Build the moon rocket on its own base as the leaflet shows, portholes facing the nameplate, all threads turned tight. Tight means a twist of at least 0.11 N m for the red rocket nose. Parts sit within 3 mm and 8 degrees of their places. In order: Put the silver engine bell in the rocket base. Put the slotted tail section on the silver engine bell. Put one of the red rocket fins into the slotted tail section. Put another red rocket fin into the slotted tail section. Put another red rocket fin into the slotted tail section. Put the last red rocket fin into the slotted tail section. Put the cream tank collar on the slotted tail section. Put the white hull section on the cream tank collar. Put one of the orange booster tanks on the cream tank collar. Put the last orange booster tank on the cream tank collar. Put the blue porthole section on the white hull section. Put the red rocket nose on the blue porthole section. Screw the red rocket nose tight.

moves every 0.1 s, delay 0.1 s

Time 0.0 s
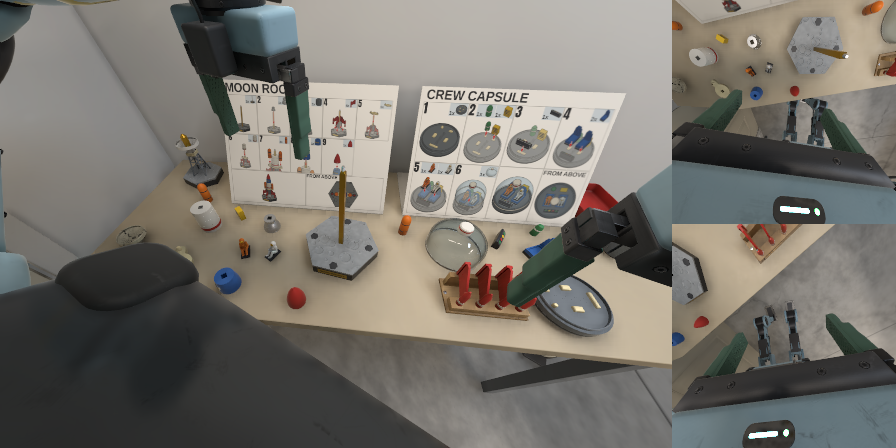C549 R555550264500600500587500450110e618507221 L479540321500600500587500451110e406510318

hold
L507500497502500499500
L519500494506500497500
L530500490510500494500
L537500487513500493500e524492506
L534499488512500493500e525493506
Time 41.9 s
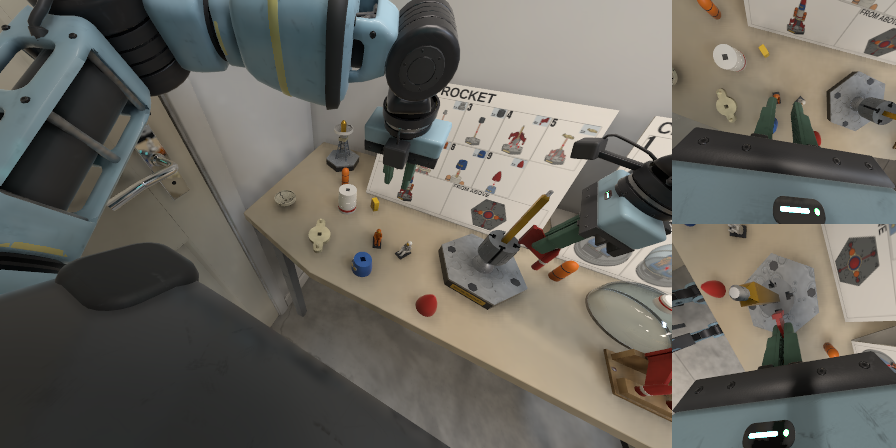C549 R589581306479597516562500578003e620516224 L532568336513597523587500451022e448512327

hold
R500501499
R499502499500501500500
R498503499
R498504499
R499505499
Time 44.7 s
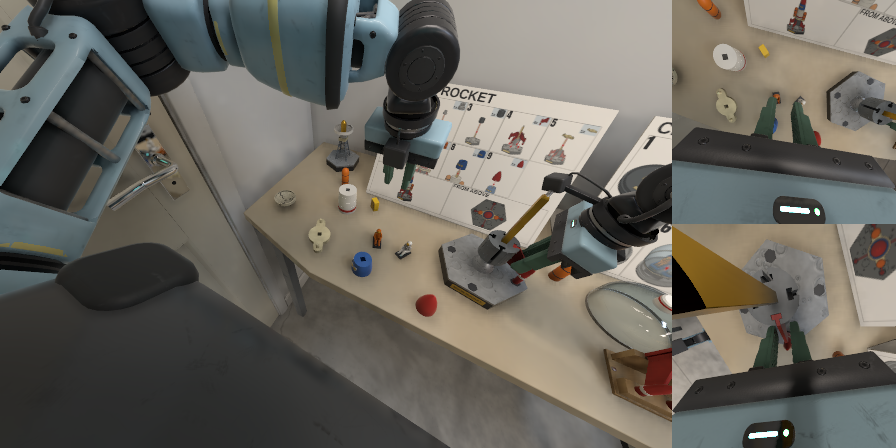C549 R588594306479596517563500577018e622522225 L532568336513597523587500451022e448512327

R505470494500491499504
R509469488500480499500
R511477485500471500500
R511490484499465500500
R511500484499463500500
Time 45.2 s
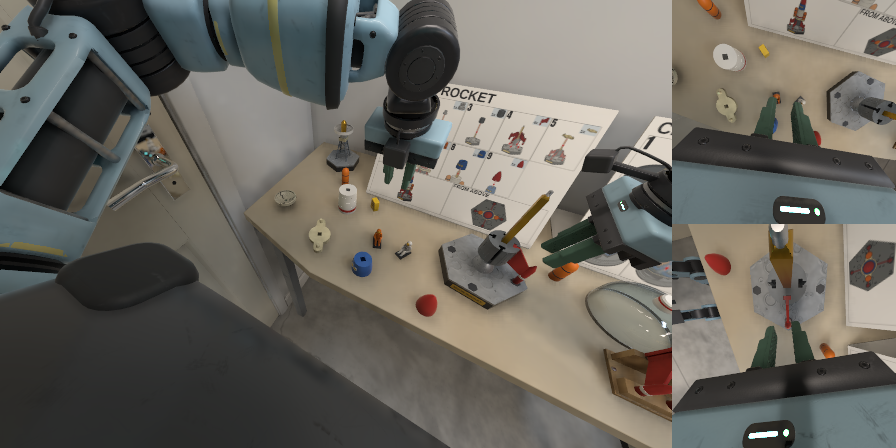C549 R592581301476597511540500592022e623519221 L532568336513597523587500451022e448512327

R510502484500463500500e502506500
R511502483500462500500e501503500
R512502483500462500500
R512502484500463500500
R512502484500463500500
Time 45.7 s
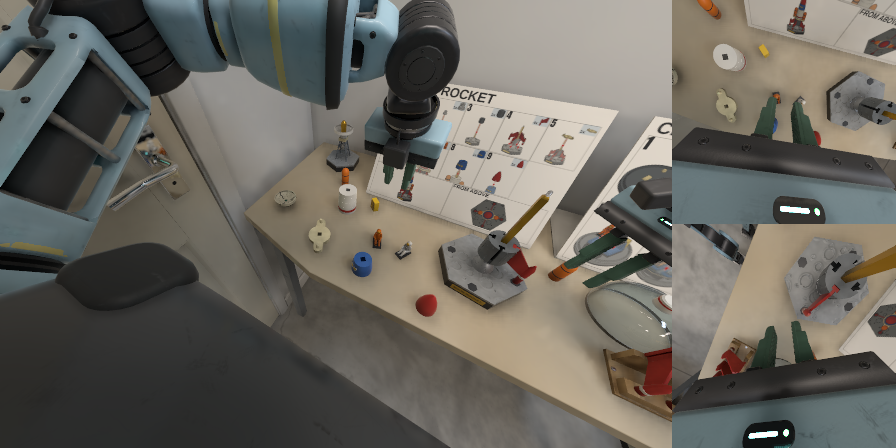C549 R598581292475597492470500595022e624523220 L532568336513597523587500451022e448512327

R513501484500463499500
R513501484500463499500
R513502484500463500500
R513502484500462500500e502499494
R514501485500462500500e502498494
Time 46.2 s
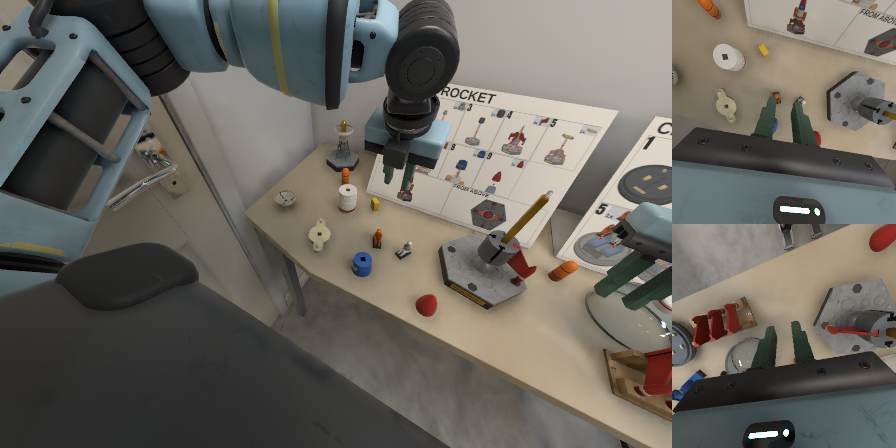C549 R604582284485597479419500559022e625525219 L532568336513597523587500451022e448512327

R514501485500463500500e503499492
R513501486500463500500
R513502486500463500500
R514501487500463500500
R514501486500463499500
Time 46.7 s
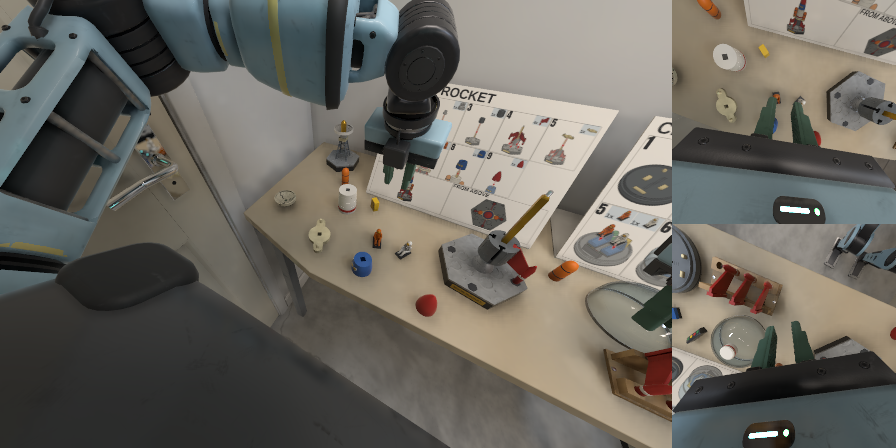C549 R611583275502597474400500491022e627525214 L532568336513597523587500451022e448512327

R513501487500463499500
R513501487500463500500e505500479
R513502487500463500500e505500476
R513502488500463500500
R513501488499463500500
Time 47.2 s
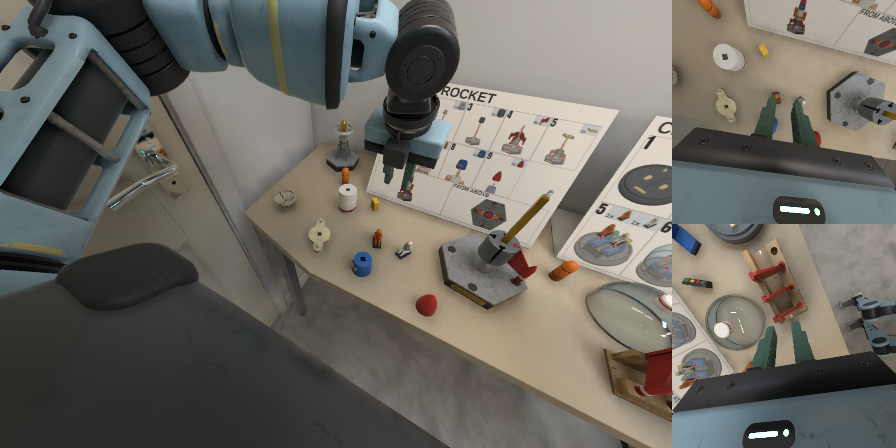C549 R619583268519597482430500428022e630526202 L532568336513597523587500451022e448512327

R512501488499463500500
R512501489500463500500
R512501488500463500500
R511502488500463500500e500506467
R510502488500462500500
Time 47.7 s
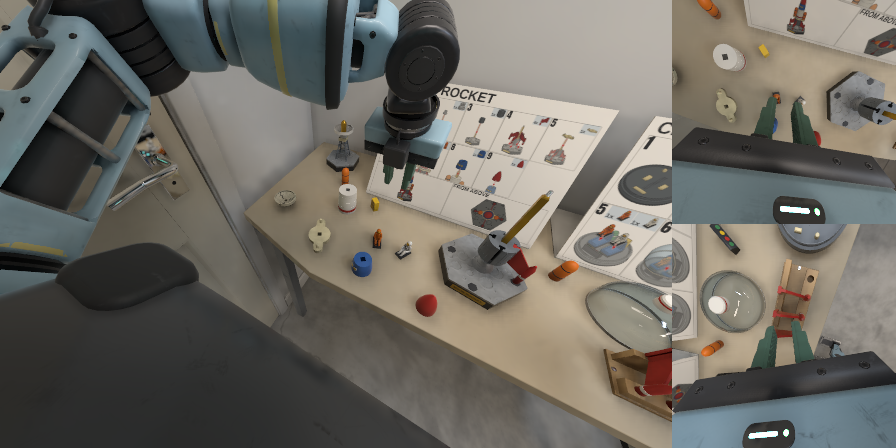C549 R626584260526597500501500400022e633531186 L532568336513597523587500451022e448512327

R510501488500462500500
R511501488500463500500
R510501488500464499500
R509501489500465499500
R507504491500472500500
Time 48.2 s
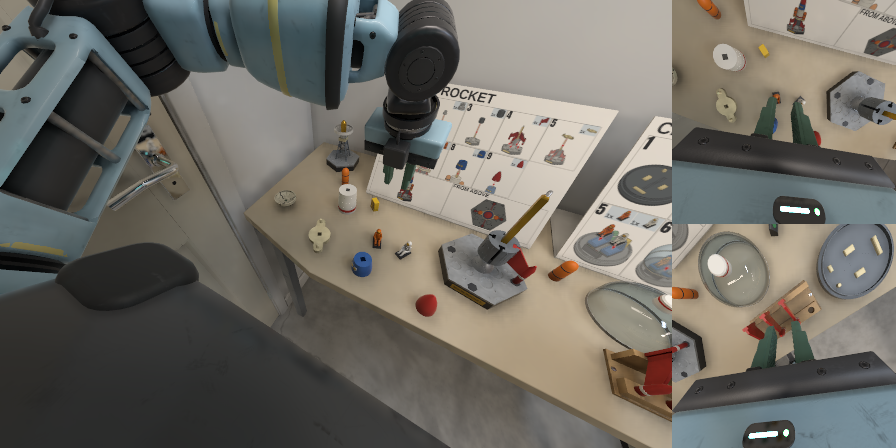C549 R632585254519597517566500425022e631537168 L532568336513597523587500451022e448512327

R505508495499481500500
R504508498499489500500
R502504499500496500500
R500501500
hold
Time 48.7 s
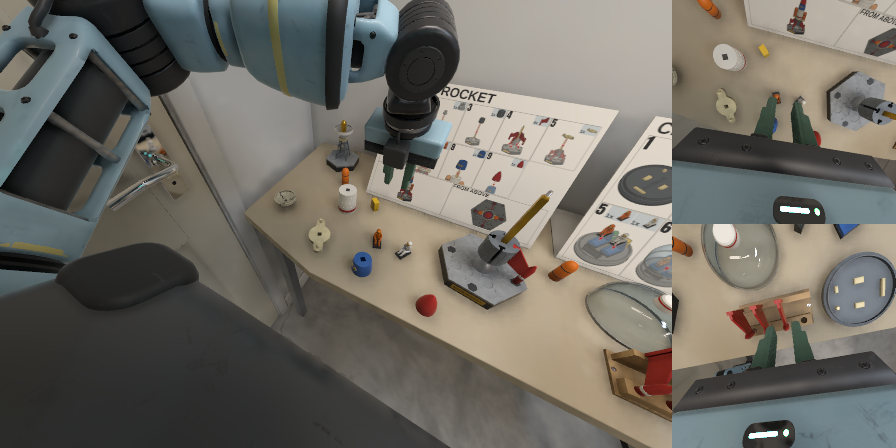C549 R635588251513597522587500450022e629540162 L532568336513597523587500451022e448512327

hold
hold
R502513504500499500500
R504525508
R504527508
R503522506
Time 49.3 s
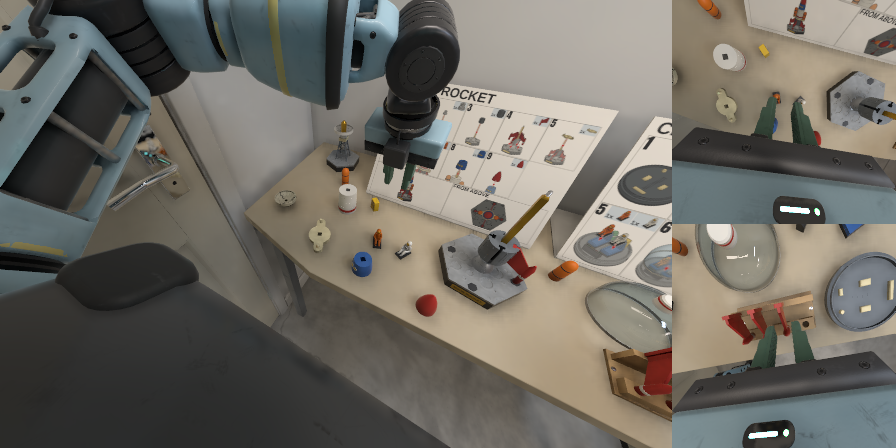C549 R635593253513597522587500451022e630540164 L532568336513597523587500451022e448512327

R501513502
hold
R500500500
hold
R500500500500500500478
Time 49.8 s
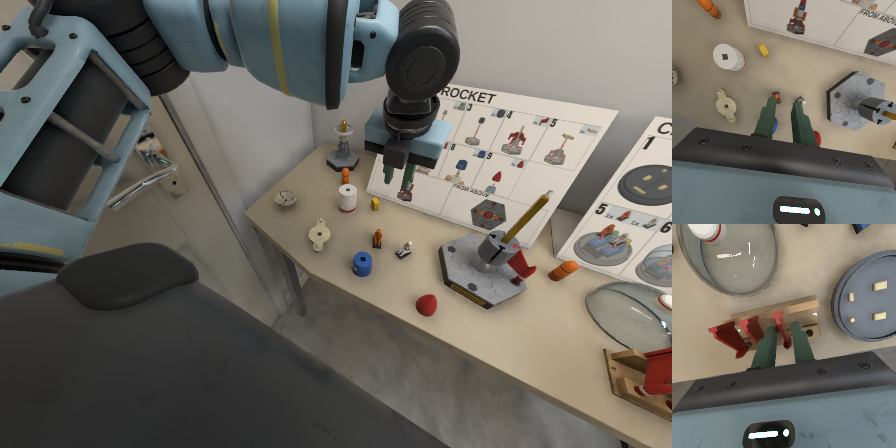C549 R636599254513597522587500451022e630541165 L532568336513597523587500451022e448512327

hold
hold
hold
hold
hold
R500486500
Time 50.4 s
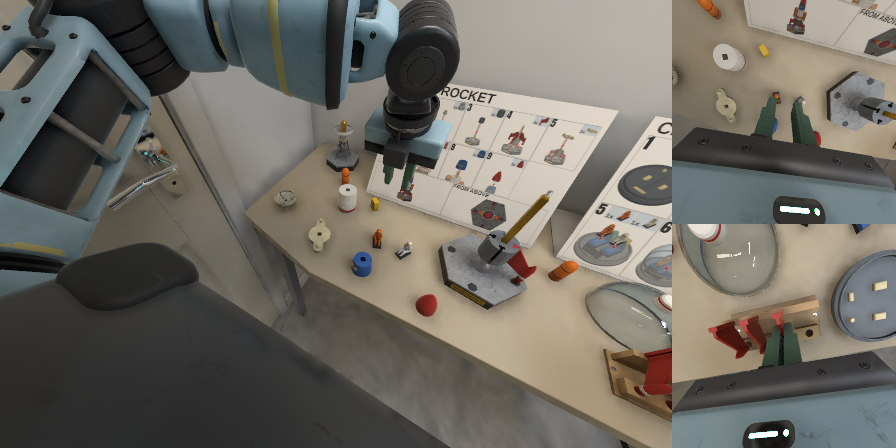C549 R636599254513597522587500451003e630541165 L532568336513597523587500451022e448512327

R500470502500502500500e500491502 Le499500500
R498458508500508500500e502485511
R496452516500515500500e504482522
R493458526499524500500e505477537
R491469533499533500500e503473550
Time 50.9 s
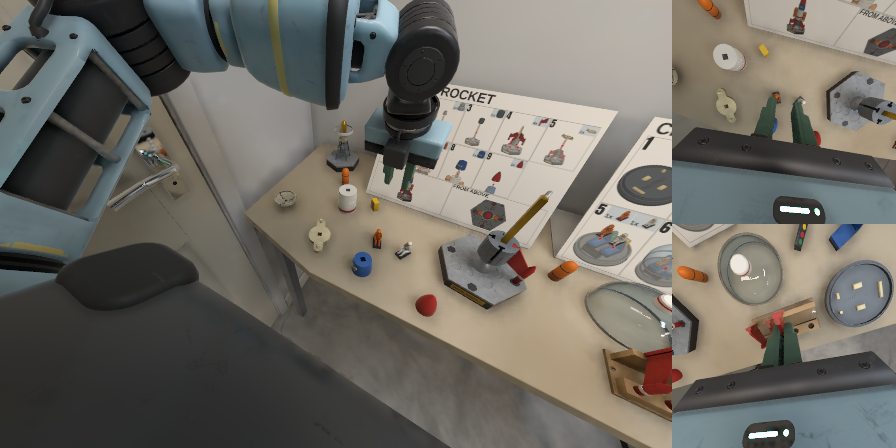C549 R635580259516597520577500437003e631536170 L532568336513597523587500451022e448512327

R490478537500536500500
R490484538500537500500
R489487537500537500500
R488488536501537500500
R488489535501537500500
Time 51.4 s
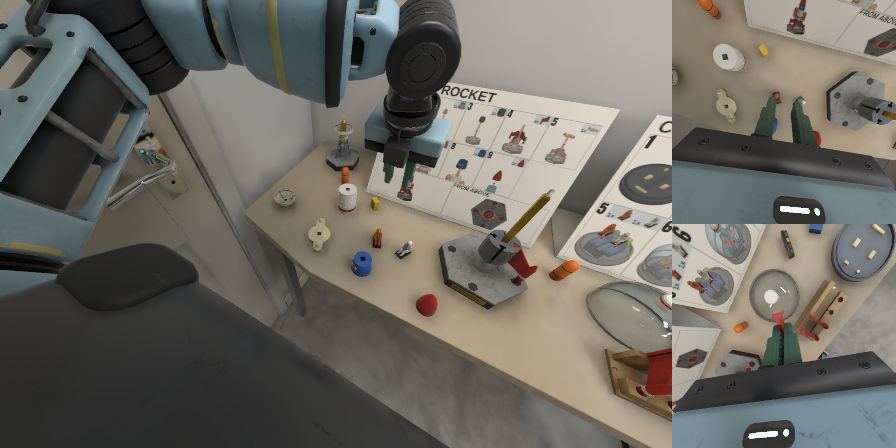C549 R630569277525597506526499403003e630522199 L532568336513597523587500451022e448512327

R487491533500537500500e481486550
R485494531500537500500e479489546
R483496529501537500500e478493543
R482499527501537500500
R481500525500537500500
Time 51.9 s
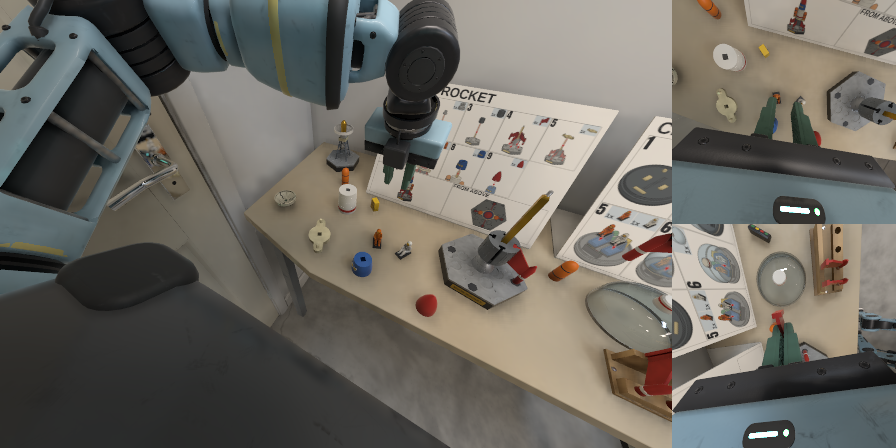C549 R621566297522597487450500413003e620517226 L532568336513597523587500451022e448512327

R479503523500537500500
R477505522500537499500
R476507520500537500500
R475510518501537500500
R475512517501537500500
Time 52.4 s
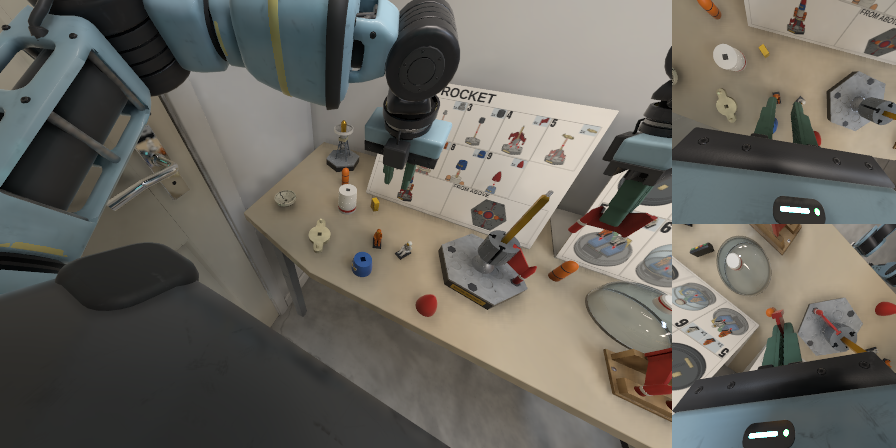C549 R609568309508597475405500468003e607519245 L532568336513597523587500451022e448512327

R474513516500537500500
R474514516500537500500
R474514516500537500500
R474513515500535500500
R476512514500532500500
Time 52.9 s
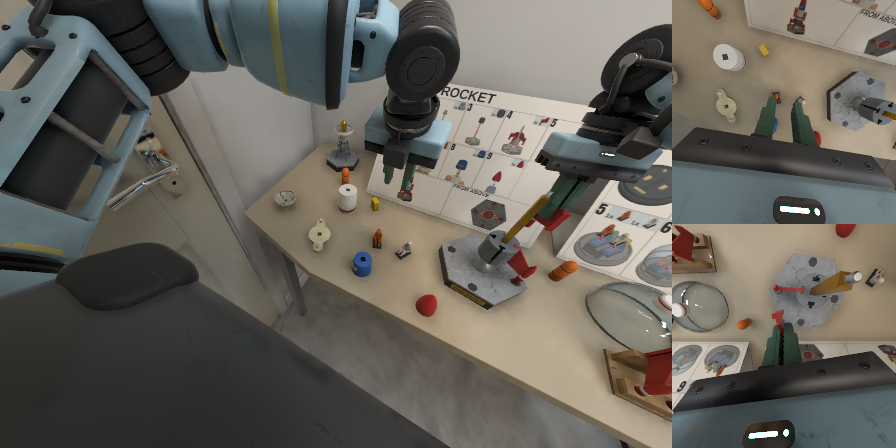C549 R596575317492597475405500530003e598525254 L532568336513597523587500451022e448512327

R481514506500523500500e501503500
R486514499501513500500e509500494
R493509497501506500500
hold
hold
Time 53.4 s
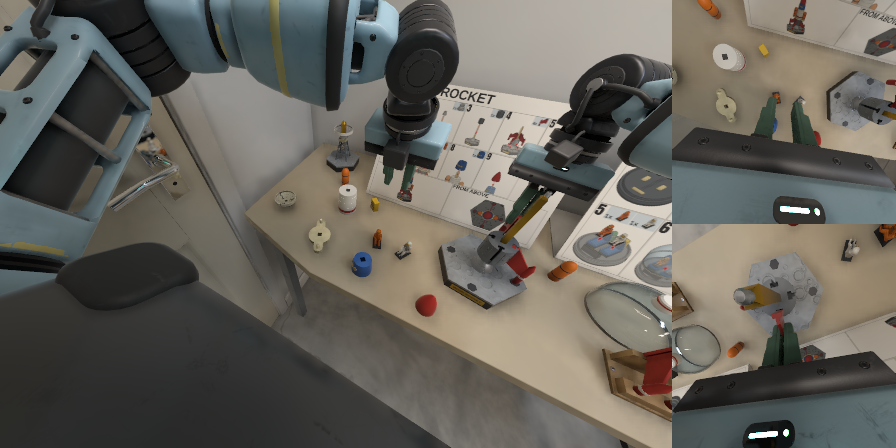C549 R587582320484597480422500563003e599528254 L532569336513597523587500451022e448512328

hold
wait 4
R501500501
hold
hold
hold
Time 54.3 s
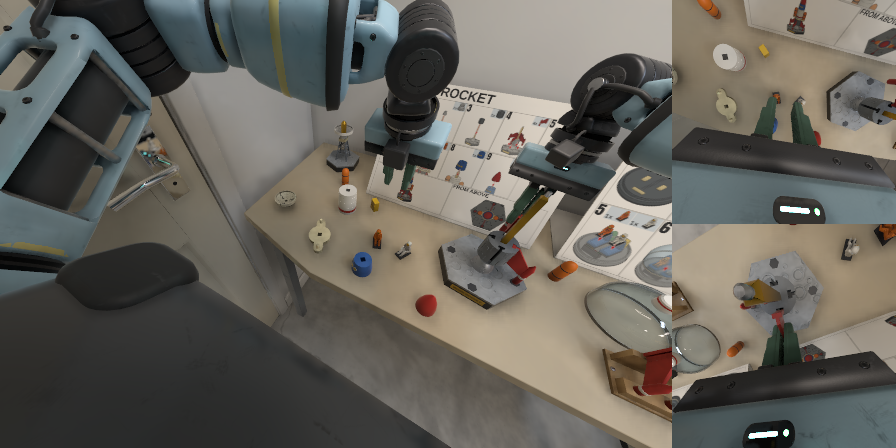C549 R587582321484597480422500563003e599528254 L532569336513597523587500451022e448512327

R500501499
R500503499
R500504499
R500504500
R500505500
R499505500
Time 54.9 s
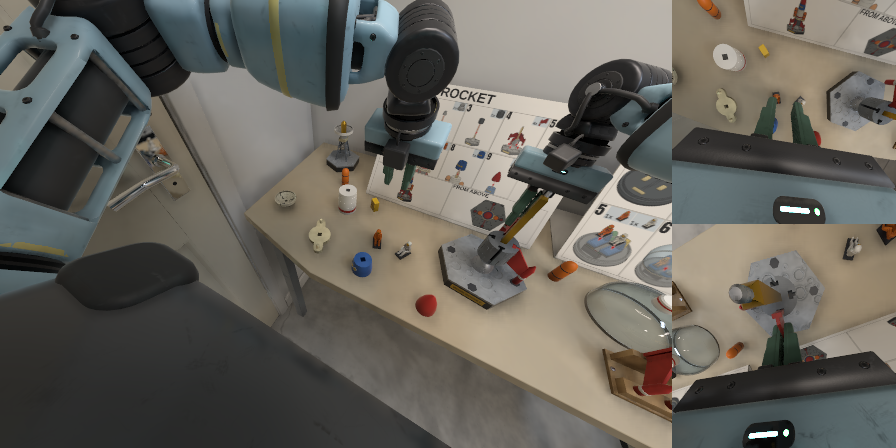C549 R587583320484597480422500563003e599529254 L532569336513597523587500451022e448512327

R500504500
hold
hold
hold
R500504500
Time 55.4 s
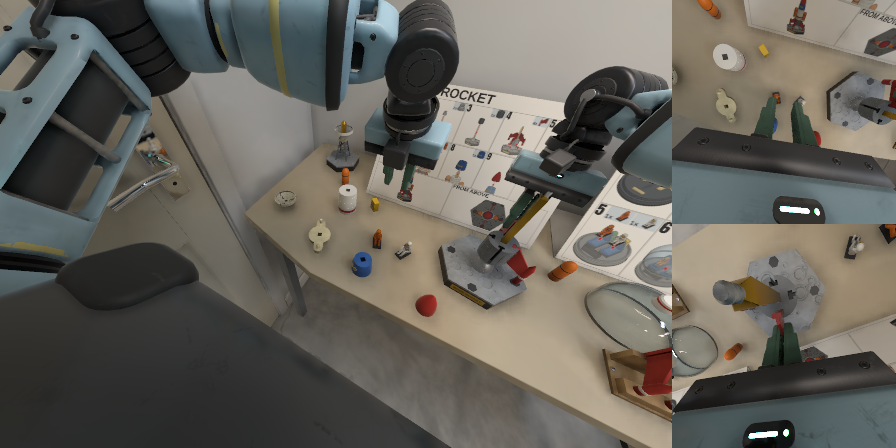C549 R587585320484597480422500563003e599529254 L532569336513597523587500451022e448512327

R500513500
R500518500
R500517500
R500514500
R500510500
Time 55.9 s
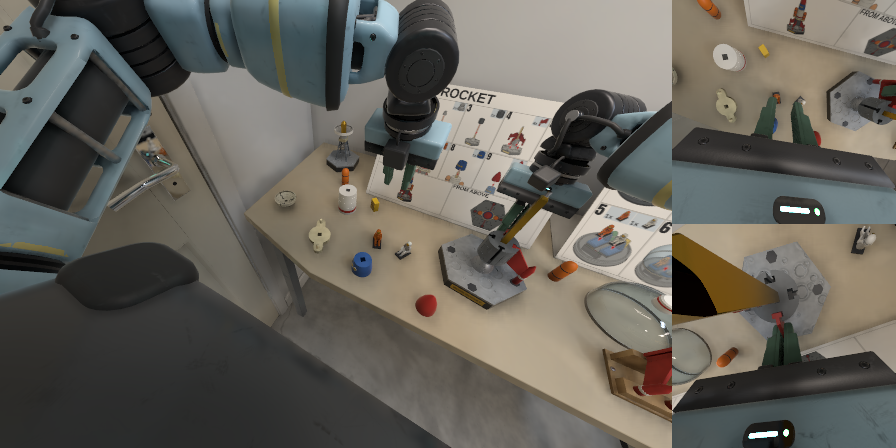C549 R587592320484597480422500563003e600532254 L532569336513597523587500451022e448512327

R500506500
R500503500
hold
hold
R500500500
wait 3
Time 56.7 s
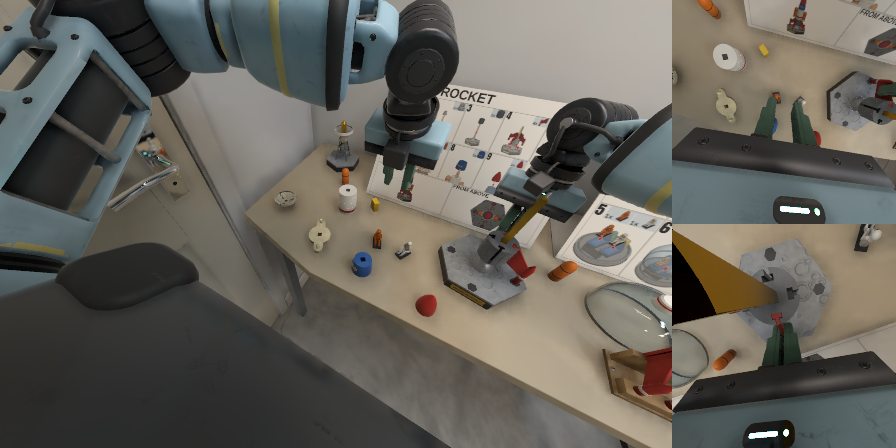C549 R587594320484597480422500563003e600534254 L532569336513597523587500451022e448512327

R500500500500500500515
hold
hold
hold
R501495500
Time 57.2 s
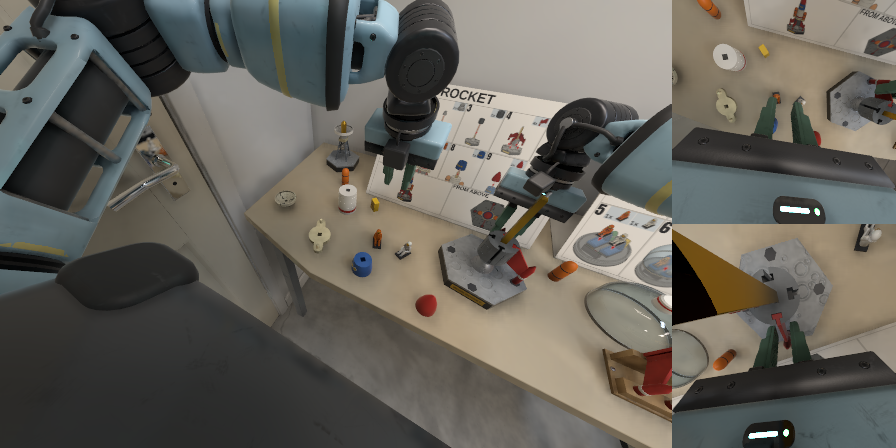C549 R587594320484597480422500563018e600534254 L532569336513597523587500451022e448512327

R501484501
R503470500500496500500
R507457494500488500500
R512455487501479500504
R515465480501471499500
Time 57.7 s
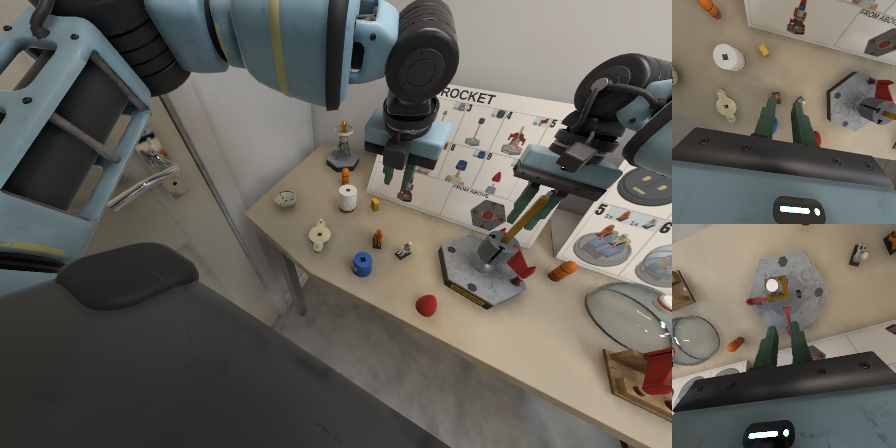C549 R589582319486597479417500556018e599528254 L532569336513597523587500451022e448512327

R517478475501465499500
R517484474501463500500
R517486475502464500500
R516488475502464500500
R516489475501463500500e518489473
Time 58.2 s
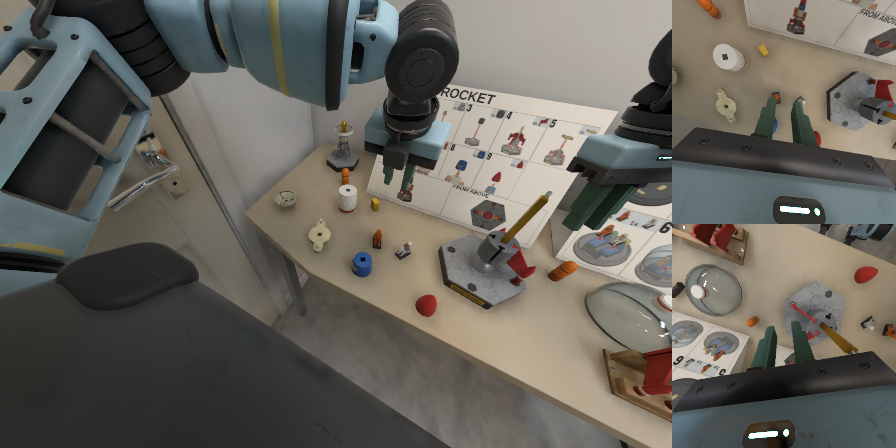C549 R598568307501598478400500496022e609520243 L532569336513597523587500451022e448512327

R516491475501464500500
R516493475500464500500
R516497475500464500500
R516500475500463501500
R516502476500463500500
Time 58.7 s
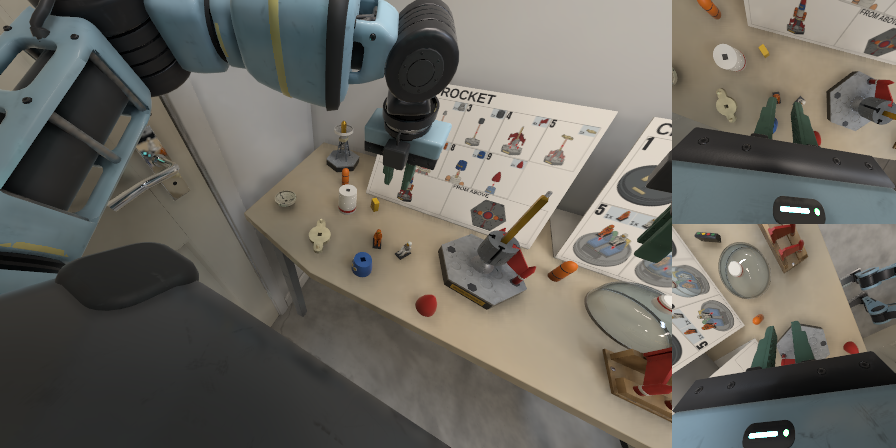C549 R607564291515598487432501427022e619517227 L532569336513597523587500451022e448512327

R515505476499464500500
R515509476499464500500e515507465
R515512476499464499500
R514514475500463498500
R514517475500463498500
